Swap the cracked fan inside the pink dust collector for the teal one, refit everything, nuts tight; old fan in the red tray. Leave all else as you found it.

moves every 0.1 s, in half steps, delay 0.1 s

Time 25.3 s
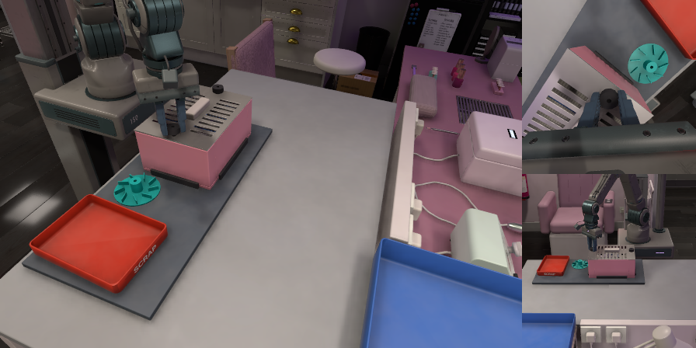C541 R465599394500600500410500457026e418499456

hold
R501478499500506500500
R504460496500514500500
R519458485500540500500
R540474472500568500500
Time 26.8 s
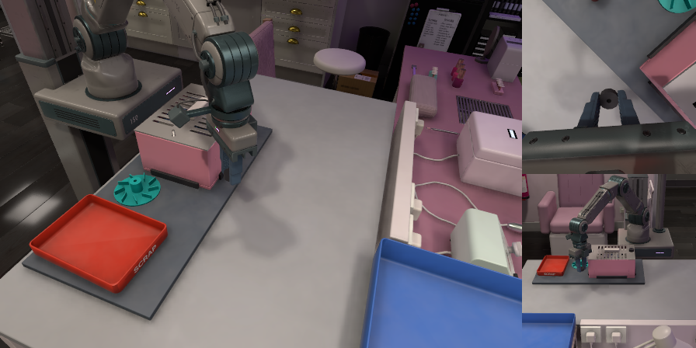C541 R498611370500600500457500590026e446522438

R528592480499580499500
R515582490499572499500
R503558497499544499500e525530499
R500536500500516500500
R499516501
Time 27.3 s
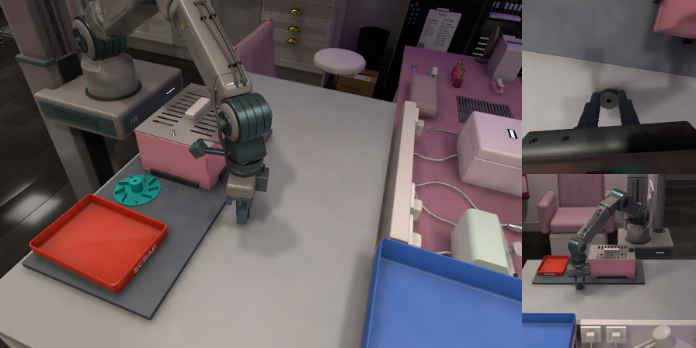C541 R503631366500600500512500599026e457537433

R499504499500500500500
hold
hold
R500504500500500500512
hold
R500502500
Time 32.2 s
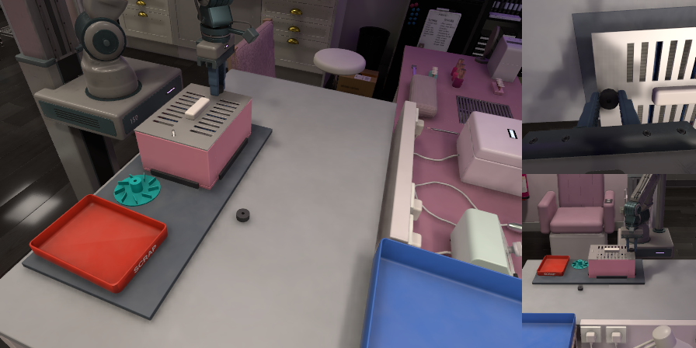C541 R483601443499600499469499405027e434499502

R500500500503412500500
R500500500501390501500
R500500500503388500500
R500500500503390500500
R500500500501390501500
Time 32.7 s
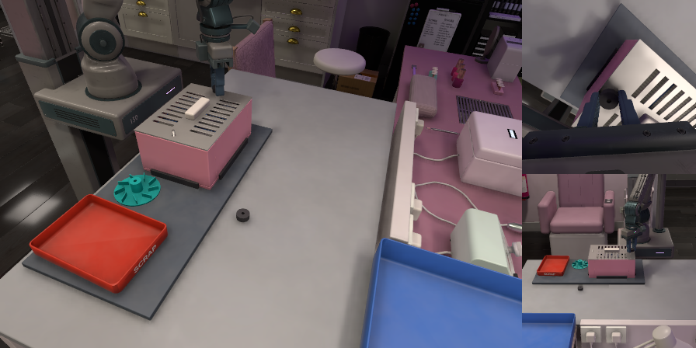C541 R483601443500600499546499411027e429496495

R499500501501390501500
R499500501503390503500
R499500501503390503500
R499500501503390503500
R499500501502390504500
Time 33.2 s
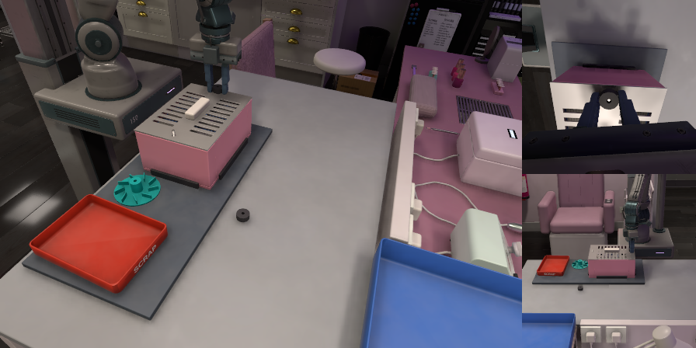C541 R483601443501600499599499490027e425494489

R499500501502390504500
R499500501502390504500
R497500503500390503500
R497500503500390503500
R496500502499390504500
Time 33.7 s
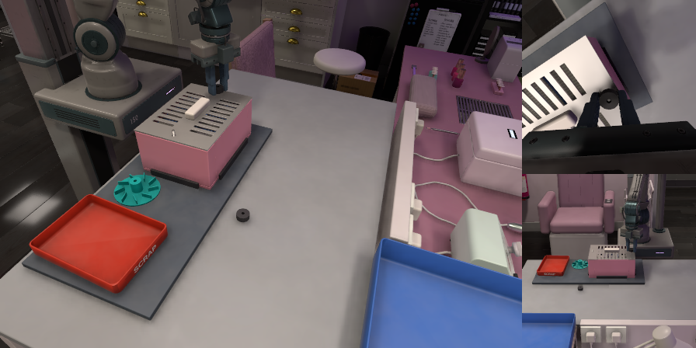C541 R484601443501600500564499577027e422494486

R497500500499390504500
R497500500499390504500
R497500500497390503500e503500500
R497500500497390503500
R497500500497390503500
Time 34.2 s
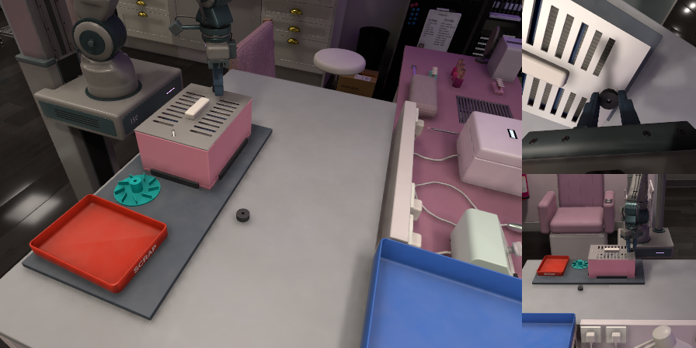C541 R484601443501600501470500596027e422494484

R497500500499390501500
R497500500499390501500
R497500500499390501500
R499500499499390501500
R497500497499390501500
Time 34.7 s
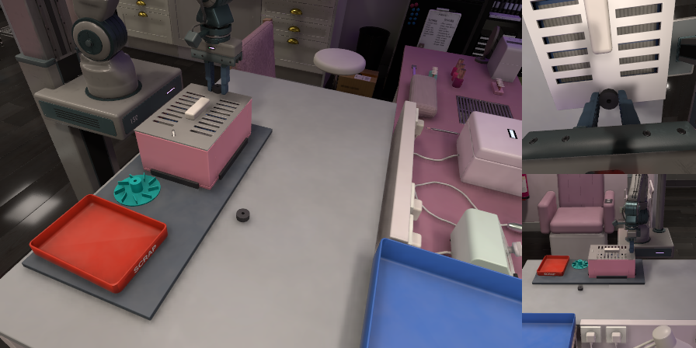C541 R483600443500600500404500528027e421494482

R499500499500390500500
R499500499500390500500
R499500499500390500500
R499500499500398500500
R499500499500434500500
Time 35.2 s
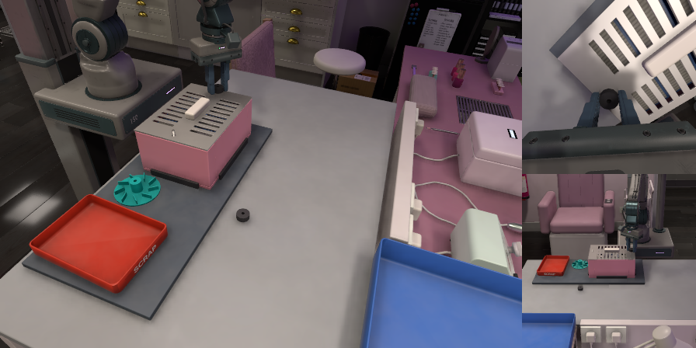C541 R483600443499600500424499435027e420494481

R499500499500474500500
hold
hold
R499500499500500500510
R500500500
hold
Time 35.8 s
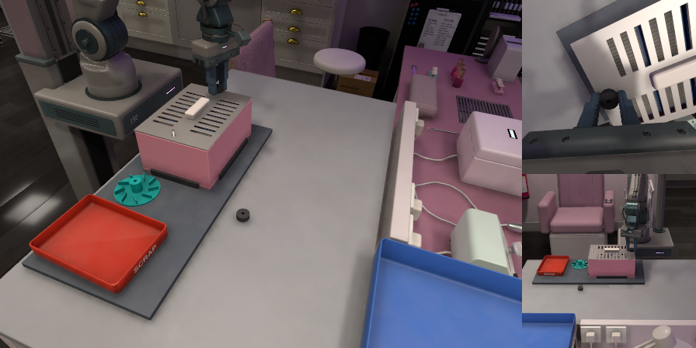C541 R483600443499600500438499421037e420493480

hold
R500498500500508500500
R500498500500544500500
R500500500499584499500
R500500500499606499500
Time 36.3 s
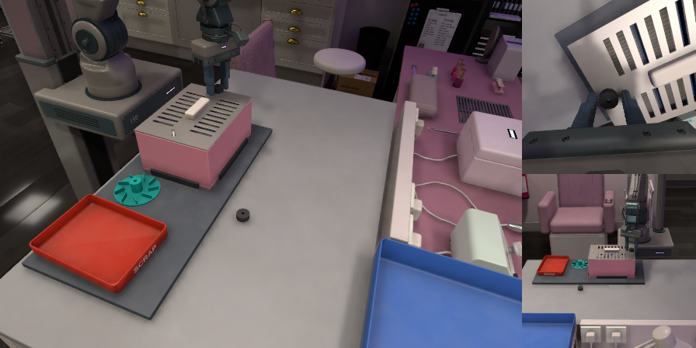C541 R483600443499600500429499429037e420493480

R500500500500610500500
R500500500500610500500
R500500500500610500500
R500500500500610500500
R500500500499610501500
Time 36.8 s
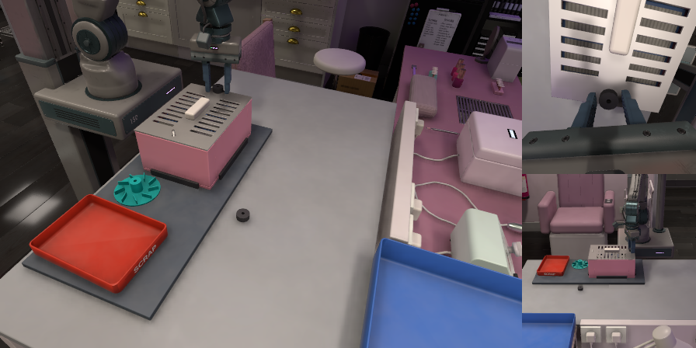C541 R483600443500600500402500518037e420493481

R500500500499610501500
R500500500499610499500
R500500500499610499500e506502511
R500500500500610500500
R501500501500610500500
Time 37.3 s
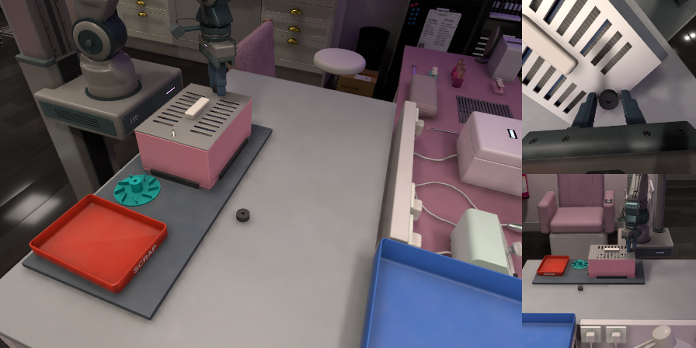C541 R483600443500600499462501592037e421494483

R500500500500610500500
R499500499500610500500
R500500500500610500500
R500500500500610500500
R500500500499610501500
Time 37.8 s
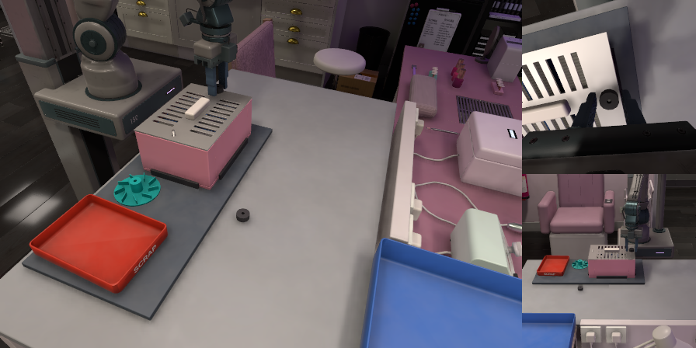C541 R483600443500600500556500583037e422494485

R500500500499610501500
R500500500499610499500e507502515
R500500500499610499500
R500500500499610499500
R500500500500610500500
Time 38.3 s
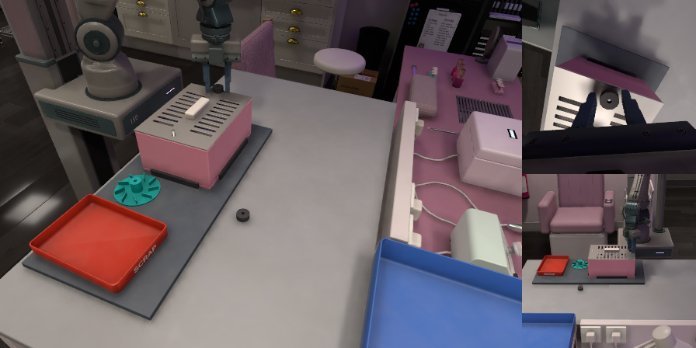C541 R483600443500600500600500499037e424494488

R499500499500610500500
R500500500500610500500
R500500500500610500500
R500500500500610500500
R500500500497610500500e516506526
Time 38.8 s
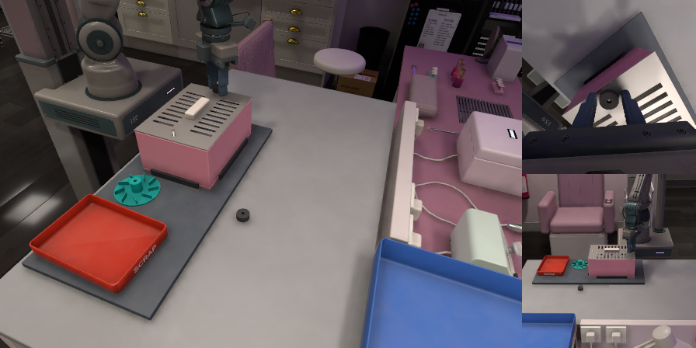C541 R483600443500600500554500416037e427495491

R500500500497610500500
R499500501500602500500
R500500500500566500500
hold
hold
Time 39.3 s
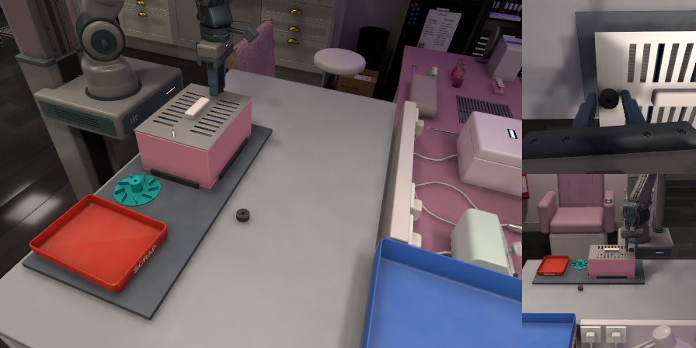C541 R483600443500600500469499405037e431497497

R499500499500500500463
hold
hold
hold
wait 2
R500500500500456500500
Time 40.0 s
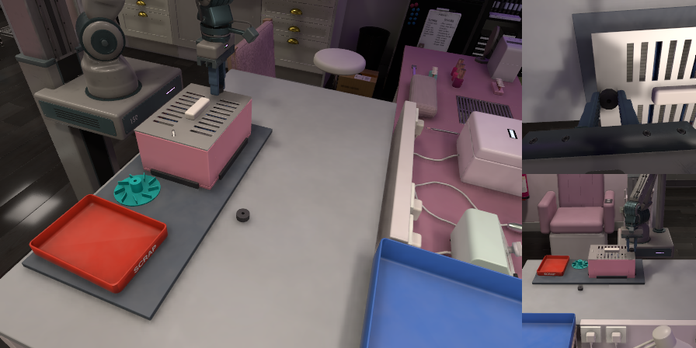C541 R483600443499600499468499405025e431497497

R500500500500412500500
R500500500501390501500
R500500500501390501500
R500500500501390501500
R500500500501390501500
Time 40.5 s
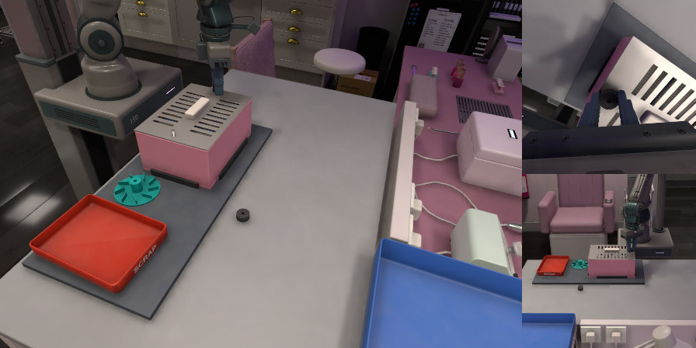C541 R483600443500600499537499407025e427495492

R499500501501390501500
R499500501501390501500
R499498501501390501500
R499498501503390503500
R499498501502390504500
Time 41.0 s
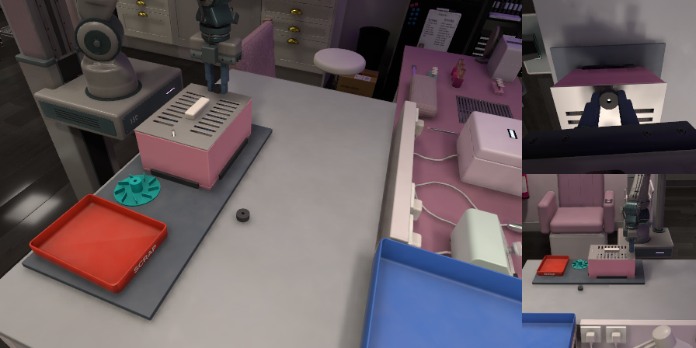C541 R483600443501600499598499480025e423494488

R499498501500390503500
R499498501500390503500
R499498501500390503500
R499498501500390503500
R499498501500390503500
